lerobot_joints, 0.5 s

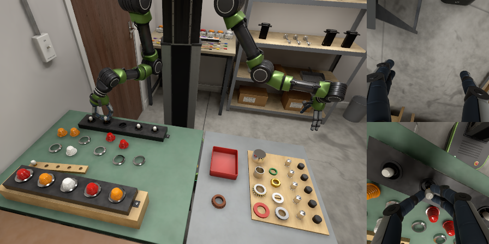R joints 29 -20 128 -25 -77 -140, 322 -403 69, 1 1 -100, -35 94 1, 9, tips 0 -13 145, 12 13 146, -12 13 146. L joints 61 33 62 -37 -112 -70, 294 725 58, 0 0 -100, -100 0 0, 126, tips 0 75 145, 12 -74 147, -12 -74 147. Torso joints 667. Camera 1165 -7 761, -76 2 -65, 1 100 3
{"right_j1.pos": 29.1, "right_j2.pos": -19.7, "right_j3.pos": 127.7, "right_j4.pos": -24.7, "right_j5.pos": -76.9, "right_j6.pos": -140.3, "right_grip.pos": 7, "right_thumb_x.pos": 0.0, "right_thumb_y.pos": -13.3, "right_thumb_z.pos": 145.0, "right_index_x.pos": 11.5, "right_index_y.pos": 13.0, "right_index_z.pos": 146.4, "right_middle_x.pos": -11.5, "right_middle_y.pos": 13.0, "right_middle_z.pos": 146.2, "left_j1.pos": 60.6, "left_j2.pos": 32.6, "left_j3.pos": 61.9, "left_j4.pos": -37.2, "left_j5.pos": -112.0, "left_j6.pos": -69.5, "left_grip.pos": 100, "left_thumb_x.pos": 0.0, "left_thumb_y.pos": 75.2, "left_thumb_z.pos": 145.4, "left_index_x.pos": 11.5, "left_index_y.pos": -74.1, "left_index_z.pos": 146.5, "left_middle_x.pos": -11.5, "left_middle_y.pos": -74.1, "left_middle_z.pos": 146.5, "t1.pos": 667.2}

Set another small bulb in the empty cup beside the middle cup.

{"right_j1.pos": 29.3, "right_j2.pos": -20.1, "right_j3.pos": 125.3, "right_j4.pos": -24.6, "right_j5.pos": -74.4, "right_j6.pos": -139.2, "right_grip.pos": 0, "right_thumb_x.pos": 0.0, "right_thumb_y.pos": -6.1, "right_thumb_z.pos": 141.8, "right_index_x.pos": 11.5, "right_index_y.pos": 7.1, "right_index_z.pos": 144.1, "right_middle_x.pos": -11.5, "right_middle_y.pos": 7.6, "right_middle_z.pos": 144.3, "left_j1.pos": 60.6, "left_j2.pos": 32.6, "left_j3.pos": 61.9, "left_j4.pos": -37.2, "left_j5.pos": -112.0, "left_j6.pos": -69.5, "left_grip.pos": 100, "left_thumb_x.pos": 0.0, "left_thumb_y.pos": 75.2, "left_thumb_z.pos": 145.4, "left_index_x.pos": 11.5, "left_index_y.pos": -74.1, "left_index_z.pos": 146.5, "left_middle_x.pos": -11.5, "left_middle_y.pos": -74.1, "left_middle_z.pos": 146.5, "t1.pos": 667.2}
